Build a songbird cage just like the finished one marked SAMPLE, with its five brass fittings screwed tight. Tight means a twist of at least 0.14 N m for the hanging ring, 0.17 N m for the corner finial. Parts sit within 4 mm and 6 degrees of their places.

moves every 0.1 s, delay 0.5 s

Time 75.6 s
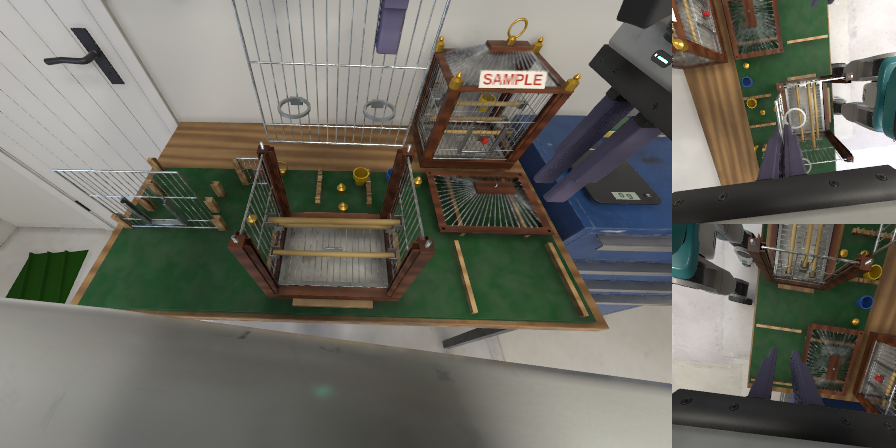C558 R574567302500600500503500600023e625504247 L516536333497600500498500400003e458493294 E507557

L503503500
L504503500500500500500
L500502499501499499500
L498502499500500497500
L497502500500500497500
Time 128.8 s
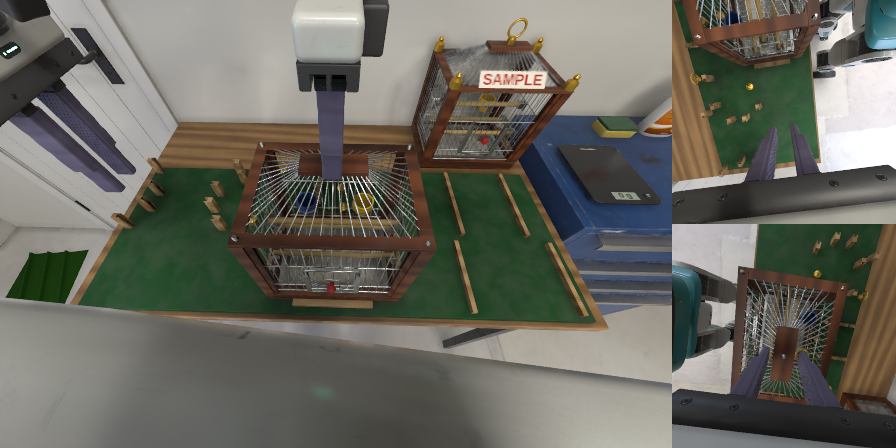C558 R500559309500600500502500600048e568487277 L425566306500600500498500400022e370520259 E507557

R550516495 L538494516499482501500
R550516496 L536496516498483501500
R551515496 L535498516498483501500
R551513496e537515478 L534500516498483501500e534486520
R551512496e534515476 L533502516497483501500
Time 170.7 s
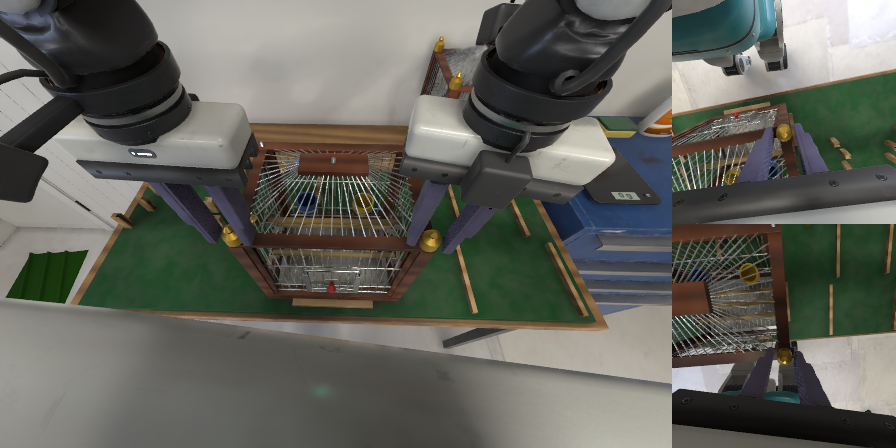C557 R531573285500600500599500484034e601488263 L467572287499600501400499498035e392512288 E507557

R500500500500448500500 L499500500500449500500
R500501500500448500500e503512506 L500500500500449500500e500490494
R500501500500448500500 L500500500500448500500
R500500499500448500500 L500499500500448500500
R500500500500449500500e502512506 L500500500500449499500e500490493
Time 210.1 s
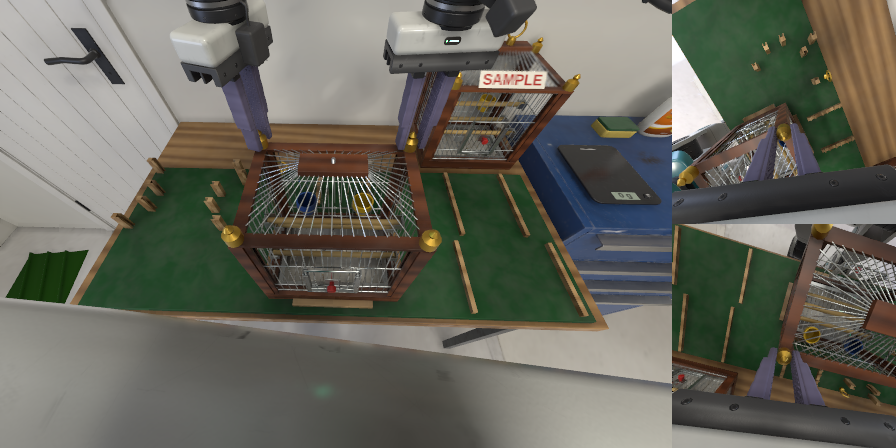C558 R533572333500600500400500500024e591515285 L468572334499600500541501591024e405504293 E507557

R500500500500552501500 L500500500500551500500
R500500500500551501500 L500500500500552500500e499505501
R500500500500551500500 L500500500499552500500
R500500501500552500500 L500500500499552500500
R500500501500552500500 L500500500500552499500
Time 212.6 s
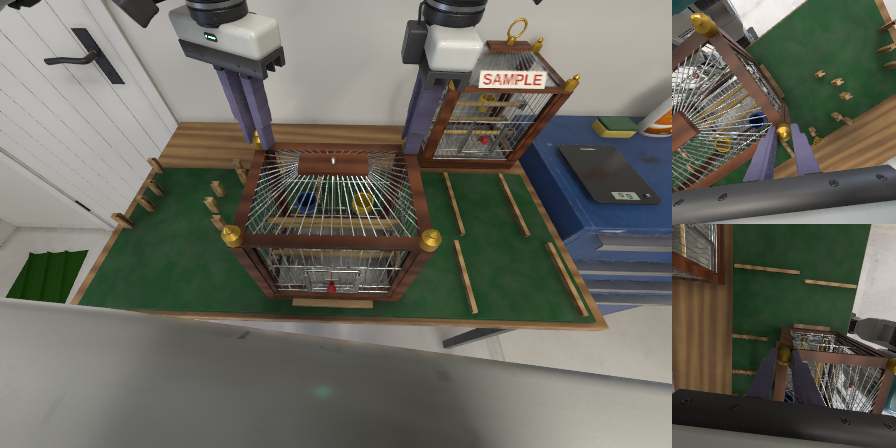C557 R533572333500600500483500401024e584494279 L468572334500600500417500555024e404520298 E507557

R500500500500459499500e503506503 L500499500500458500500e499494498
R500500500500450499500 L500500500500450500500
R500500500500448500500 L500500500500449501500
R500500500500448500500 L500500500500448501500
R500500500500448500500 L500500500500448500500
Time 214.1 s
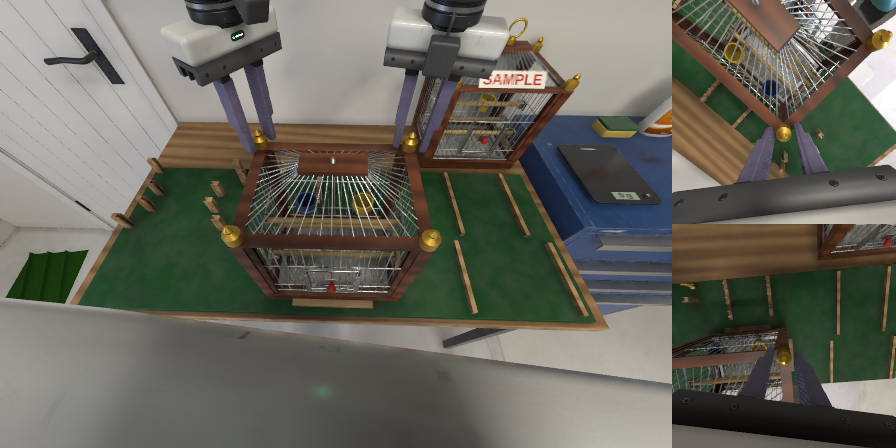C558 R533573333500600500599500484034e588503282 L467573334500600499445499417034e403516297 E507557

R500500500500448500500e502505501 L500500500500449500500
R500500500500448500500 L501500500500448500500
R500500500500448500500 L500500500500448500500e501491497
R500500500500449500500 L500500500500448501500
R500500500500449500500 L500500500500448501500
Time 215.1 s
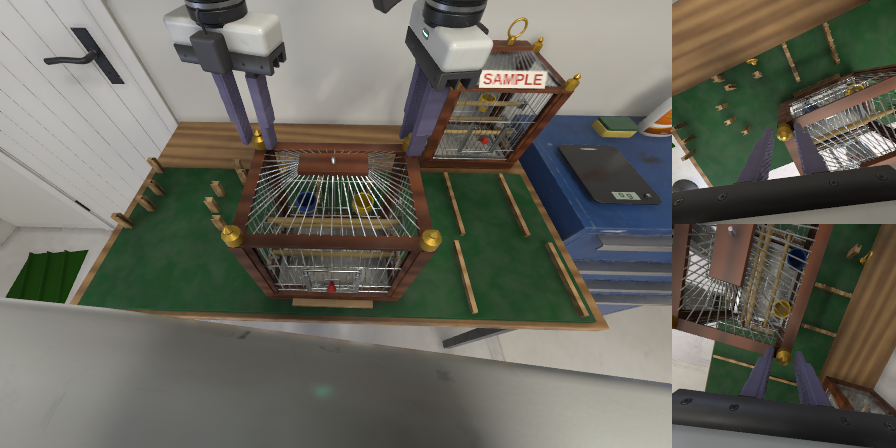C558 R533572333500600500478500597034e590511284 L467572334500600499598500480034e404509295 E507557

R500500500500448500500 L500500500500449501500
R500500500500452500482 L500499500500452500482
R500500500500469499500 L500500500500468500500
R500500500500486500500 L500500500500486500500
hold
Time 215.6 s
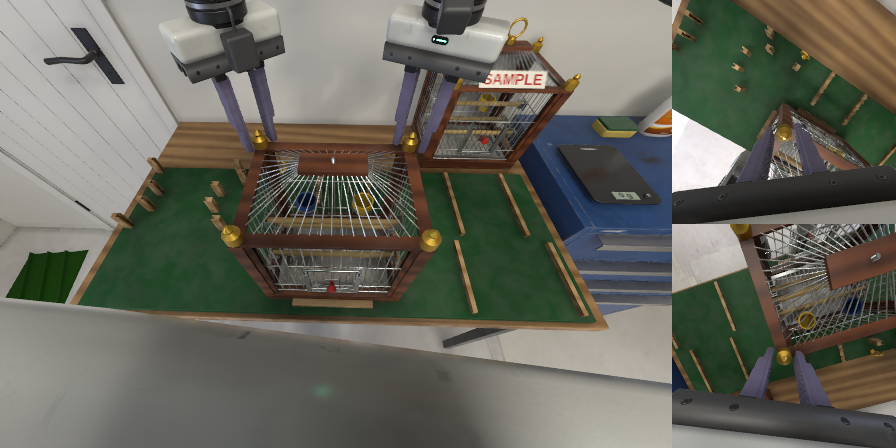C558 R533572333500600500407500536034e591514285 L467572334500600500571500570034e404506294 E507557

hold
hold
hold
R500500500500522500490 L500500500500522500500
R500500500500544500500 L500500500500543500500
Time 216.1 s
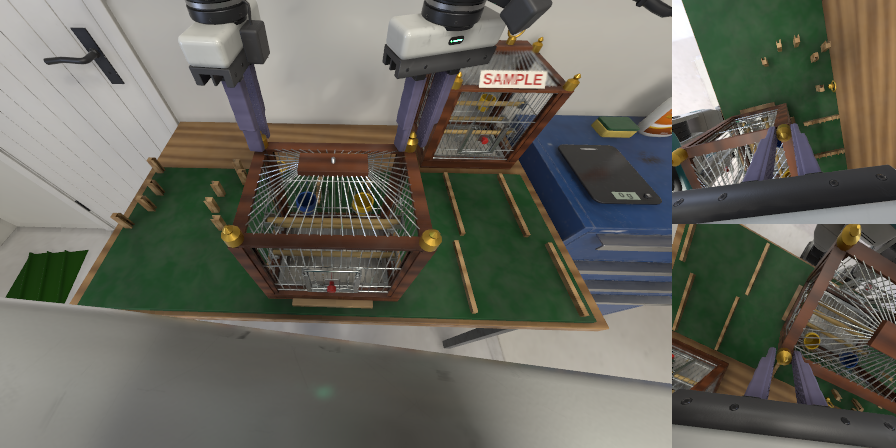C558 R533572333500600500405500469024e590516286 L468572334500600500511500599024e405503292 E507557

R500500500500551500500e501492498 L500500500500551500500e499506502
R500500500500551500500 L500500500500552500500
R500500500500552500500 L500500500500552500500
R500500500500552500500 L500500500499552500500
R500500500500552500500 L500500499499552500500
R500500500500552500500 L500500499500552500500e499504501
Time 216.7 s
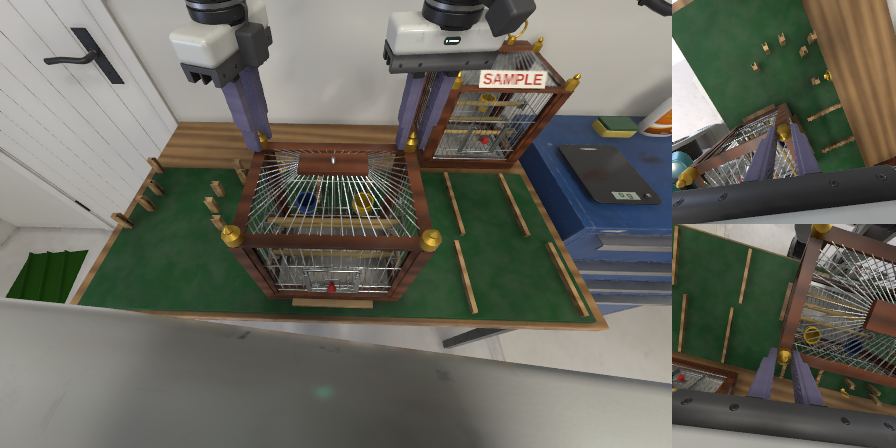C558 R533572333500600500400500500024e590516286 L468572334500600500541500591024e405505293 E507557

R500500500500552500500 L500500499500552500500
R500500500500552500500e499491497 L500500499500552500500
R500500500500552501500 L500500500499552500500
R500500500500552501500 L500500500499552500500
R500500501500552500500 L500500500499552499500
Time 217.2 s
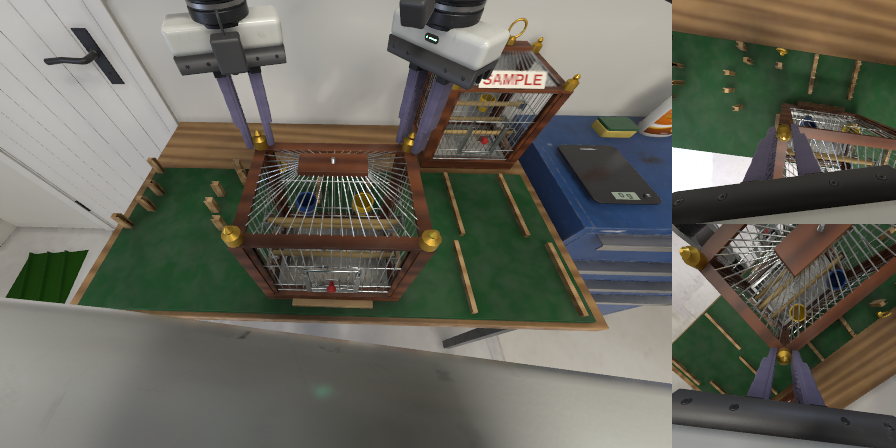C558 R533572332500600500444500583024e590512285 L468573334499600500599501517024e404509295 E507557

R500500501500552500500 L500500500500552499500e499504501
R500500501500552500500 L500500499500551499500
R500500501500552500500 L500499500499551500500
R500500501500552500500e497490496 L500499500499552500500
R500500501500549500500 L500499500500550500500
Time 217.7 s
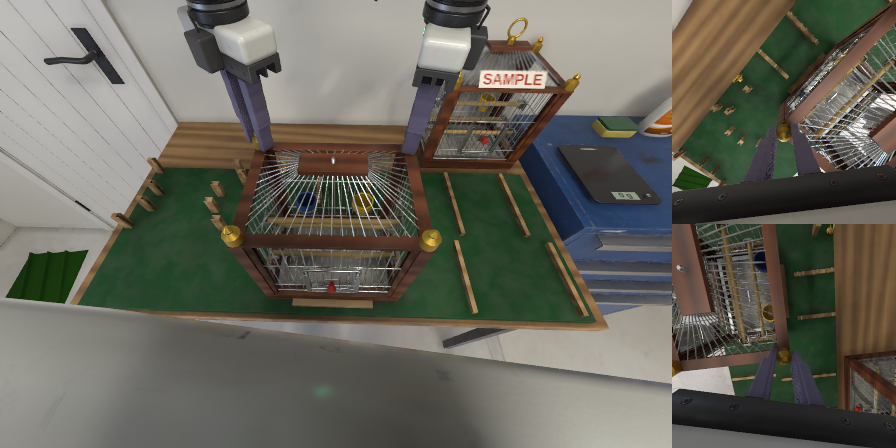C558 R533572332500600500538500593024e590509283 L468573334499600500569500427024e404512296 E507557

R500500501500537500500 L500499500500538500500
R500500501501525500500 L500499500500525500500
R500500500500498500500 L500500500500498500500
hold
hold
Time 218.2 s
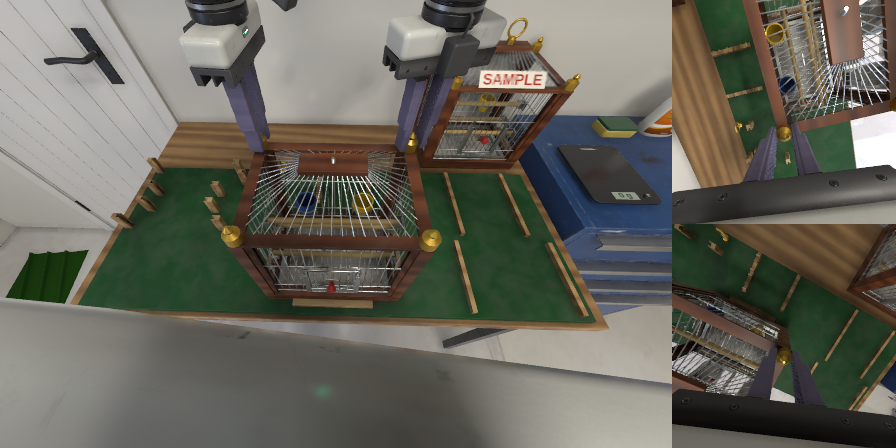C558 R533572332500600500598500521024e589504282 L468572334500600500479500402024e403515297 E507557

hold
hold
R500500500500522500500
R500500500500545500500
R500500500500554500500
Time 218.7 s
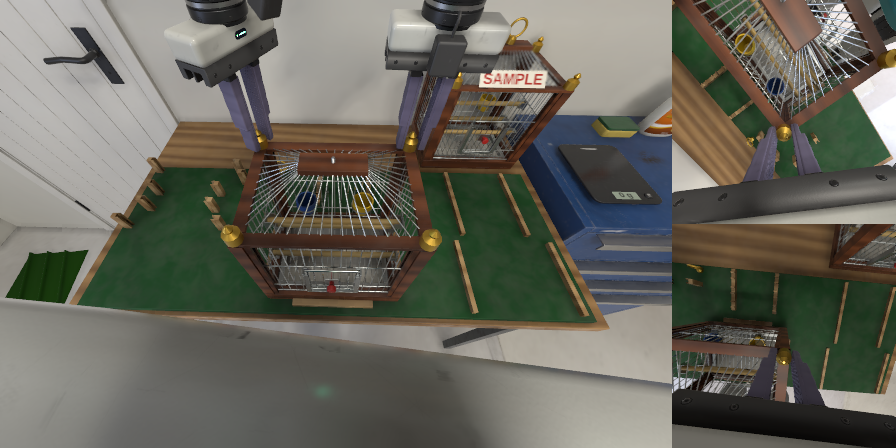C558 R533572332500600500600500493024e588503282 L468572334500600500452500412024e403516297 E507557

R500500500500552500500
R500500500500539500500e495490497
R500500500500492500500 L500500500500500500500
hold
hold
hold
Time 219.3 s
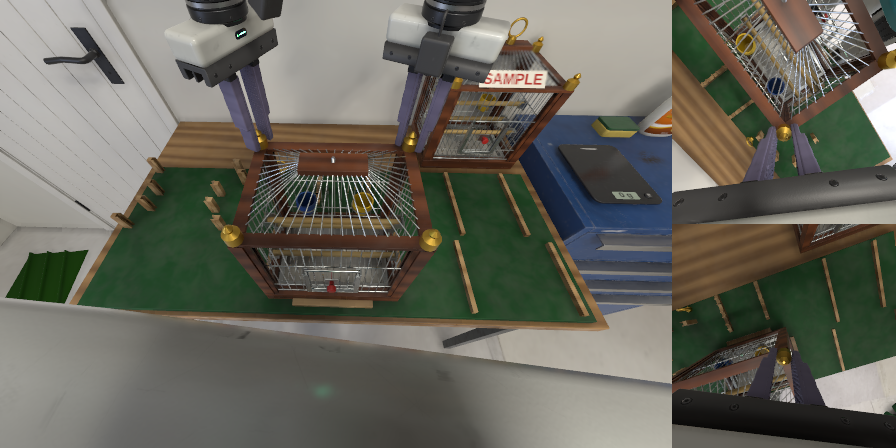C558 R533572332500600500583500444024e587501281 L468572334500600500452500412024e404516297 E507557

hold
R500500500500511500500 L500500500500521500500
R500500500500522500500 L500500500500541500500
R500500500500528500500 L500500500500549500500
R500500500500529500500 L500500500500549500500
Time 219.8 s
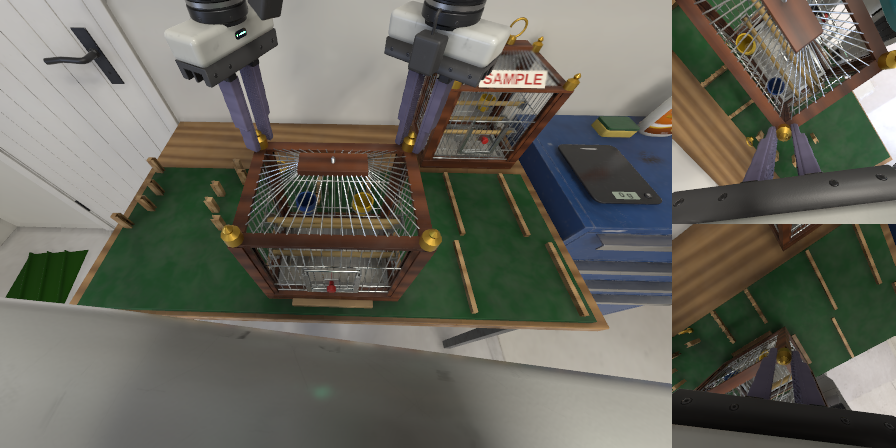C558 R533572332500600500575500434024e587500281 L468572334500600500452500412024e404516297 E507557

R500500500500529500500 L500500500500550500500
R500500500500529500500 L500500500500550500500e501501501
R500500500500529500500 L500500500500550500500
R500500500500527500510 L500500500500547500510
R500500500499519500500 L500500500500531500500
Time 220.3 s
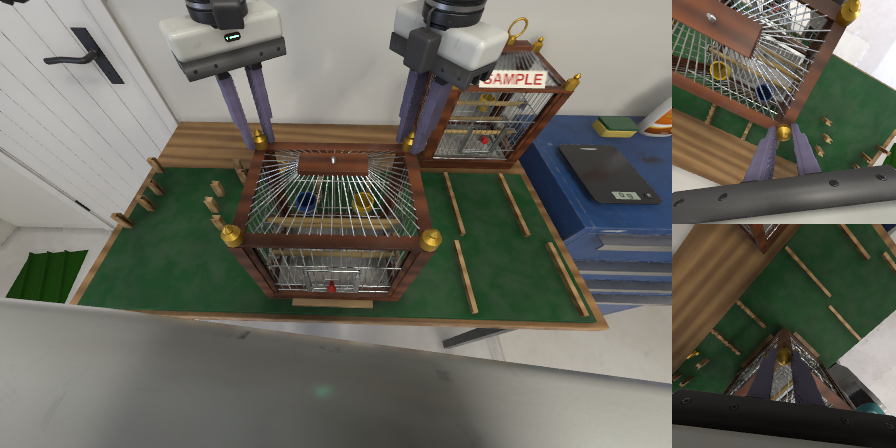C558 R533572332500600500552500415024e587499280 L468572334500600500412500452025e403518297 E507557

R500500500499509500500 L500500500500514500500
R500500500500503500500
hold
hold
hold
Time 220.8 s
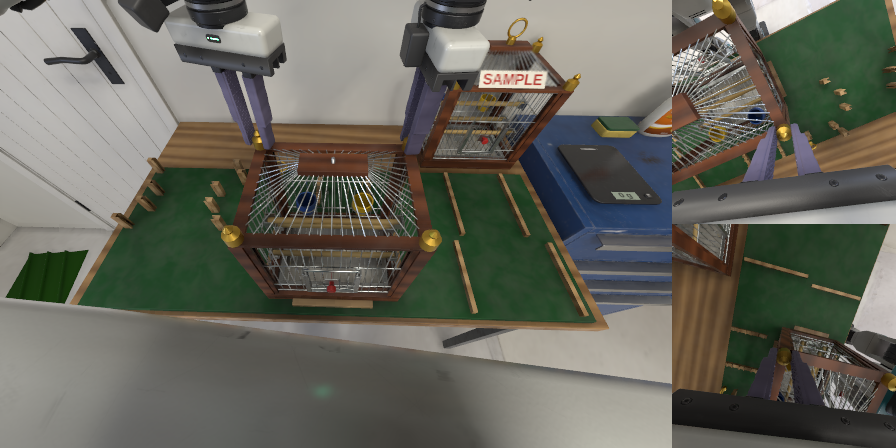C558 R533573332500600500505500400024e585496279 L468572334500600500407500536024e403520298 E507557

hold
R500488500 L500488500
R501477499 L500474500500499500492
R505475495 L501464498499495500500e507476497
R513479491 L501460497499489500500e507464492
R525482483 L501460499499484500500e508464491
R534485476 L501466501499482500500e508470491
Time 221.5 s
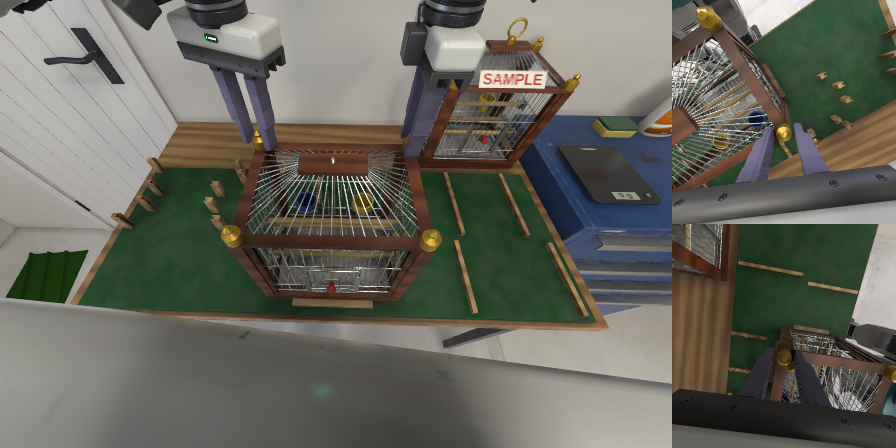C558 R533573332500600500500500400034e585496279 L468572334500600500409500542035e403521298 E507557

R540495472 L499479507498481499500e508479494
R542505471 L497492516499481499500e507490498
R542510471 L495505523499481499500
R542512471 L494513527499482499500
R541511471 L494516529499482499500
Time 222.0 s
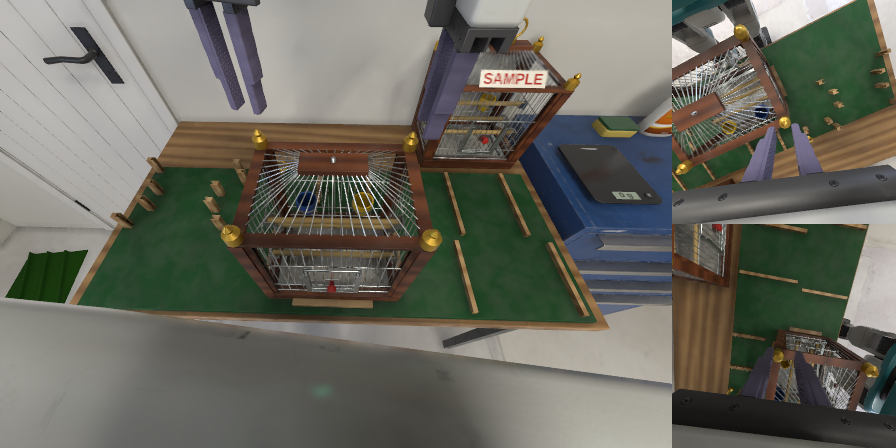C558 R538561328500600500500500400034e590491273 L468554333500600499404501528027e407507295 E507557

R538510473 L494517529500481499500
R530508479 L493517528500481499500
R520505486 L493518528500482499500
R510502493 L494521527500482499500
L495523525500481498500
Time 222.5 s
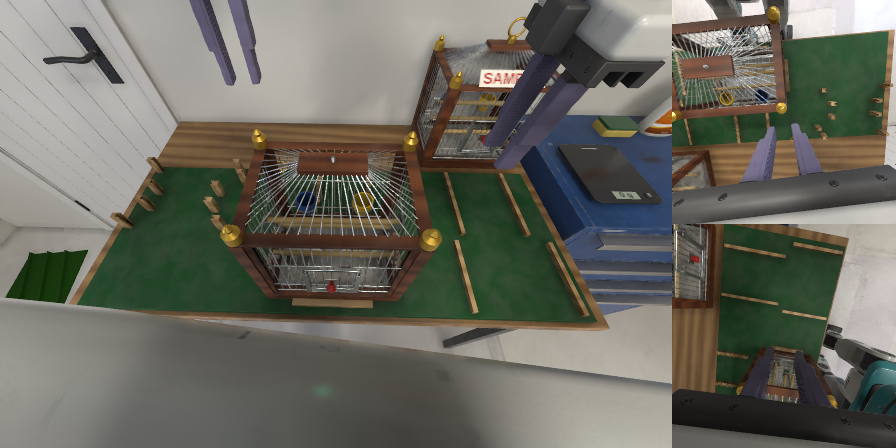C558 R561563313499600501500501400034e612493257 L466551342503600496400503493027e411502295 E507557

L496526522500481498500
L496529519500481499500
L497532516501482499500
L497535515501482499500
L497538512501481498500
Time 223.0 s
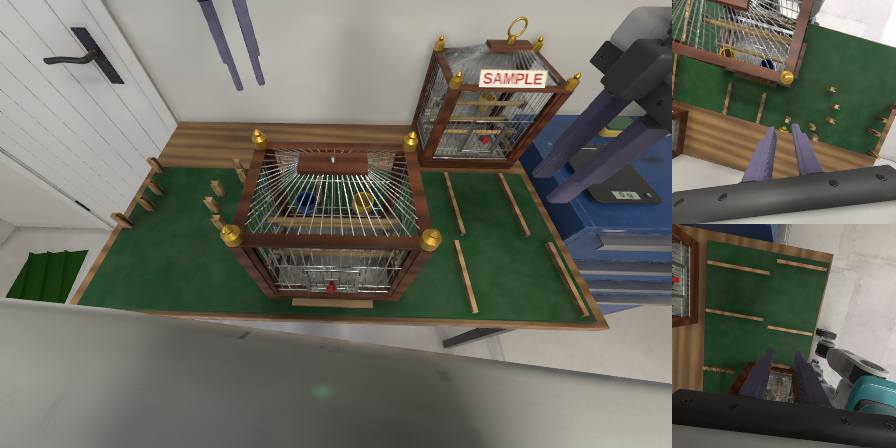C558 R575566303499600500500500400034e623500245 L462561358506600496409504458027e416508300 E507557

L498540510501481498500
L498541509501482498500
L498541509501482498500
L499542509500481499500
L499541509500481499500
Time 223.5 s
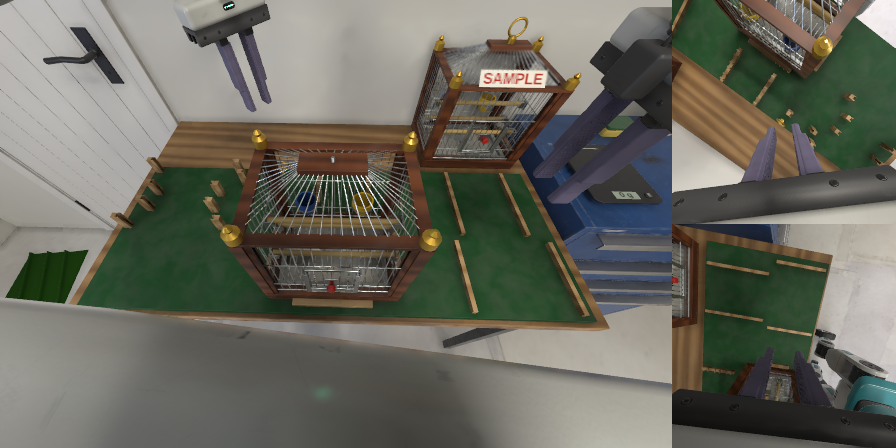C558 R575566303500600500500500400034e623500245 L461577368510600499430506429027e417516303 E507557

L499540509501483498500
L498537508501484498500
L498529506501487499500
L499519505501491499500
L499510502
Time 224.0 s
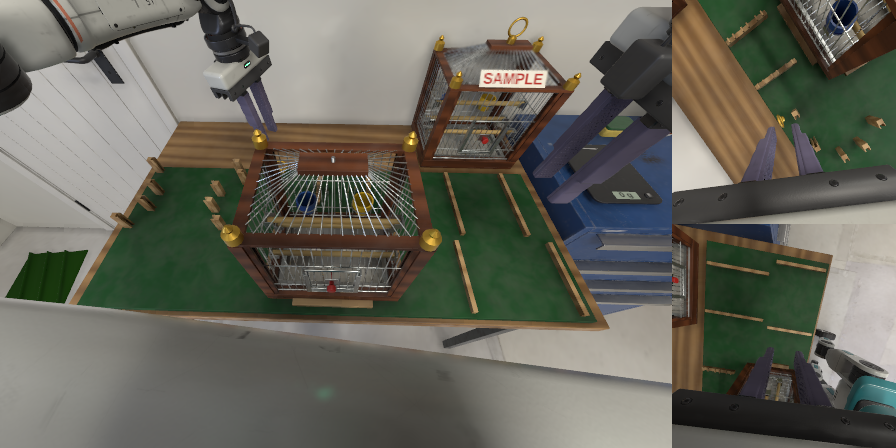C558 R575566303500600500500500400034e623500245 L460600373512599503459508409027e416527304 E507557

L500503500500499500500
L500500500
hold
L500501500
L501508501
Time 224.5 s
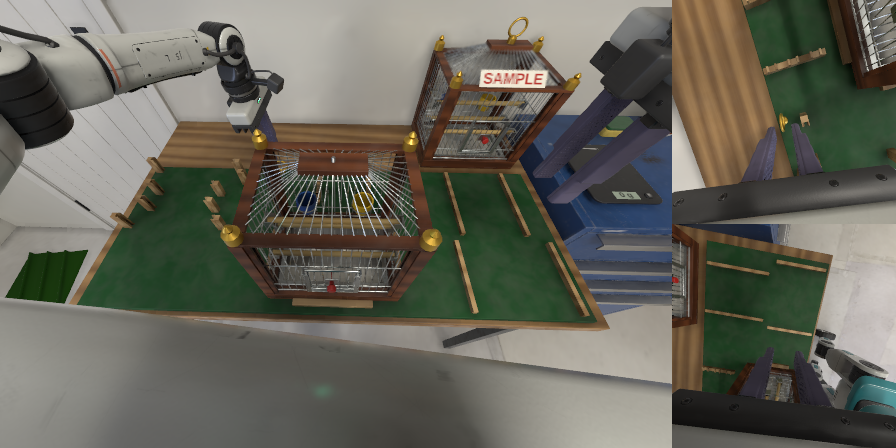C558 R575566303500600500500500400034e623500245 L459617376513599508485510402027e417535305 E507557

L503516502
L504523502
L504525503501501500500
L503521502
L503515502500501500473
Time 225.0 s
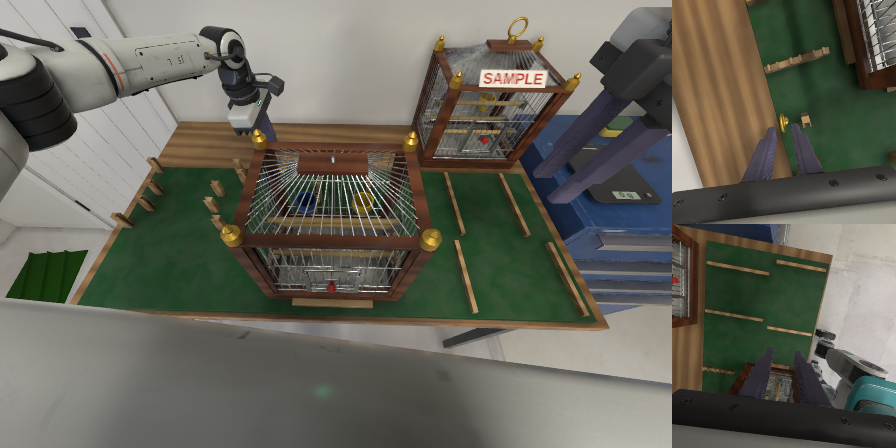C558 R575566303500600500500500400034e623500245 L459618377513599508486510401027e418536305 E507557

L501508501
L501503500
hold
hold
hold
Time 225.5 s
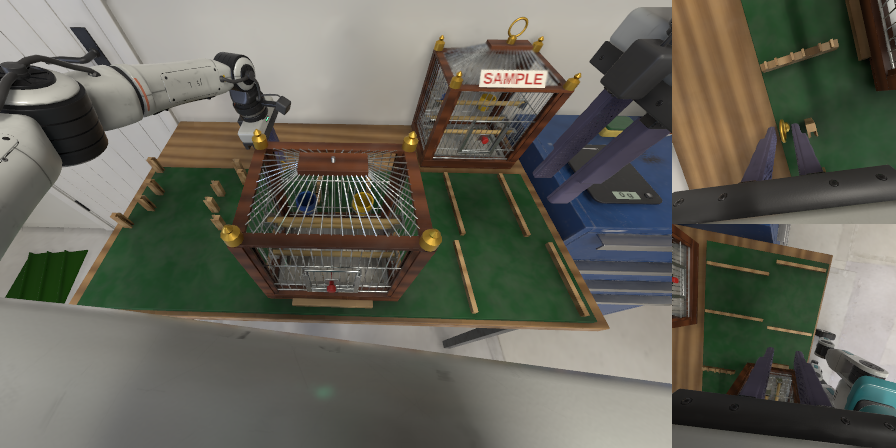C558 R575566303500600500500500400034e623500245 L461629378513599508485510402027e422542306 E507557

hold
hold
L501489500
L502477498
L506465491500499500500
Re500499500 L511459483e483470496
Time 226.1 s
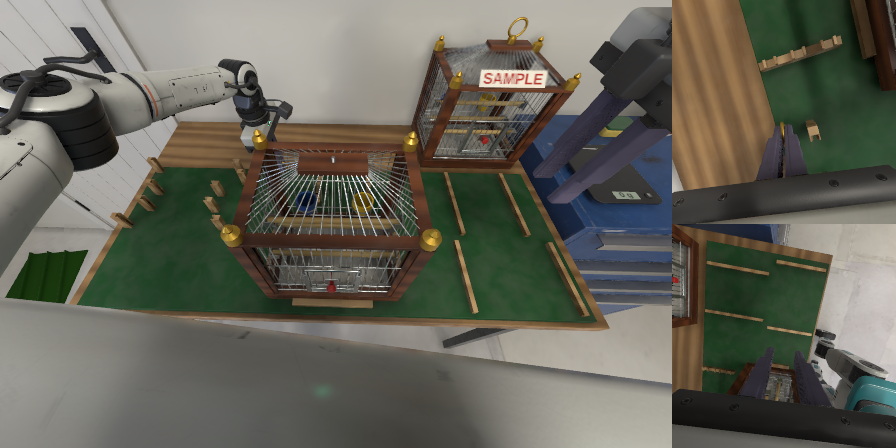C558 R575566303500600500500500400034e623500245 L461631378513599508484510402005e423544306 E507557

L513455480
L514454479498499500500
L514453478
L514453478
L515453478499499500500
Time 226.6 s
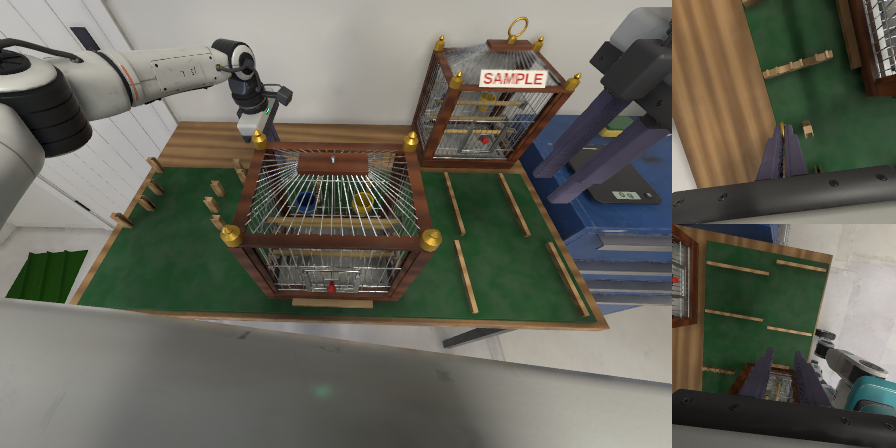C558 R575566303500600500500500400034e623500245 L463620375513599508485510402005e420538306 E507557

L515453479498499500500
L515452479e502474494
L515453478498499500500
L515455475
L516458471499499500500
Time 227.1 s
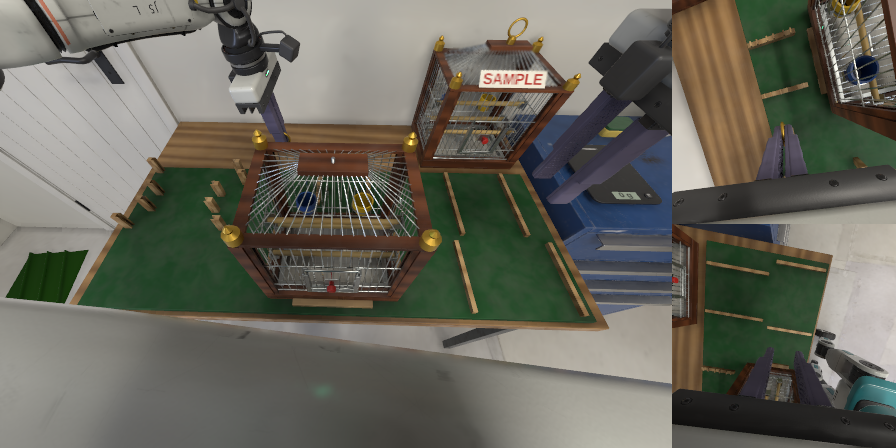C558 R575566303500600500500500400034e623500245 L470595364513599508487510401005e413523303 E507557

L518463466498498500500
L519468462497498500500
L519473459497498500500
L520476456497497500500e504480491
L521479455497497500500
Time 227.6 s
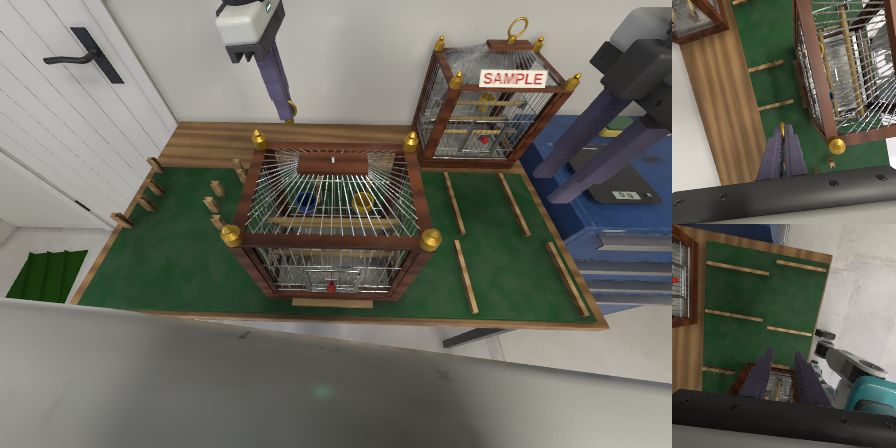C558 R575566303500600500500500400034e623499245 L479569351513599506489508401005e413510299 E507557

L522482455497497500500
L522486458497497500500
L520489464498498500500
L515497474498499500500
L509505484
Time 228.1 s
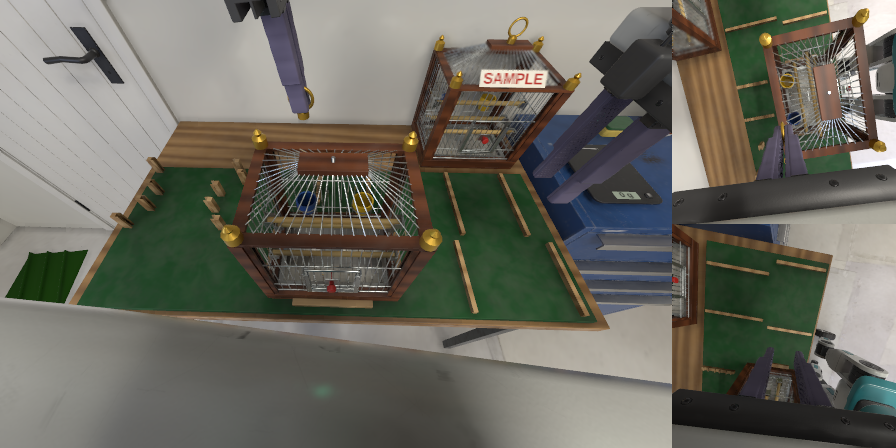C558 R575566303500600500500500400034e623499245 L489554329512599503494504400005e414499295 E507557

L504513493499499500500
L502516498
L500510500
L500503500
hold
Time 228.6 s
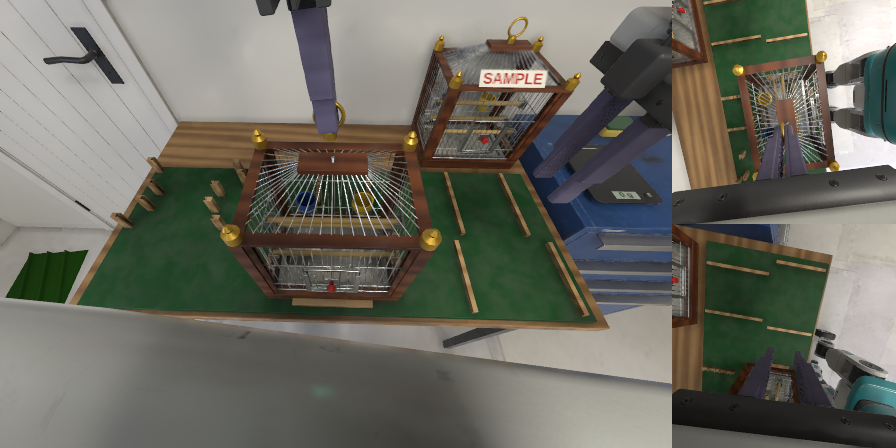C557 R575566303500600500500500400034e623499246 L499549311511599500498501400005e419492292 E507557

hold
L500502501
L500505501
L500507501500500501500
L500506501
hold
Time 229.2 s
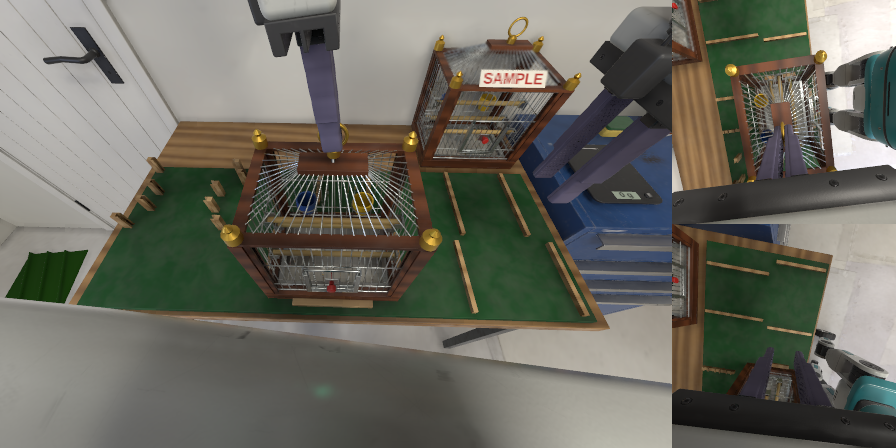C558 R575566303500600500500500400034e623499245 L500553309511599500498500400005e419494293 E507557

L501501500
hold
hold
L500500500
hold
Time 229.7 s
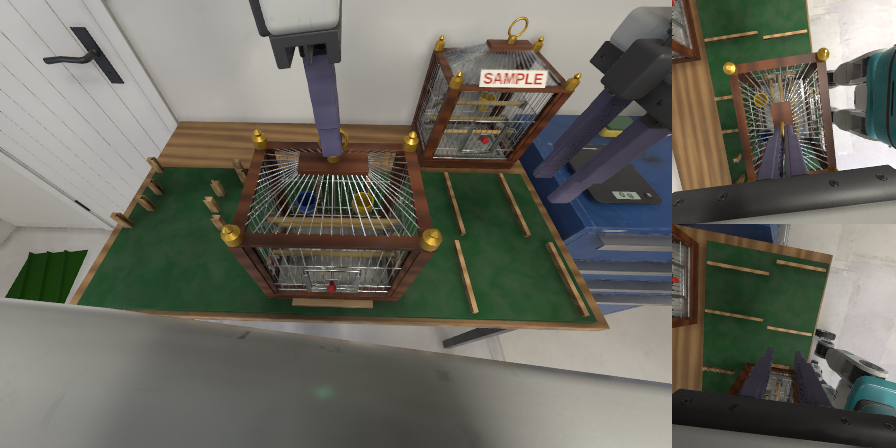C558 R575566303500600500500500400034e623499245 L500556310510599500498500400005e419494294 E507557

hold
hold
L500500500500500500511
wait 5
L500500500500500501500
L500500500500500504500
L500500500500500506500
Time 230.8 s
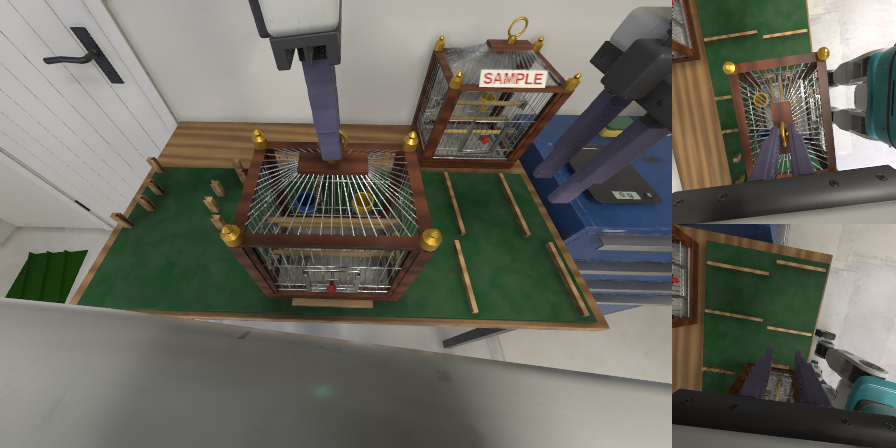C558 R575566303500600500500500400034e623499245 L499556310510599500498500400016e419494294 E507557

L501500500500500506500
L500500500501500505500
L500500501501500503500
hold
L500500500
L500500500500500500484
